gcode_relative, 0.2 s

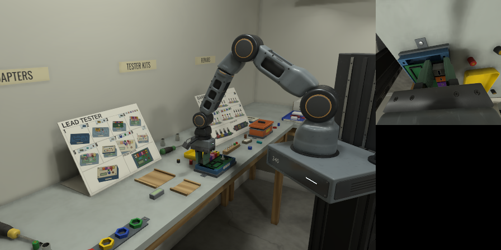R 341 -336 51, 0 0 -100, 56 -83 0, 25. Base. Camera 792 707 540, -33 -90 -28, -94 35 -1

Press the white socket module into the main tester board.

G91 G1 X0.0 Y0.0 Z0.0 A0.0 B0.0 C0.0 S36.4
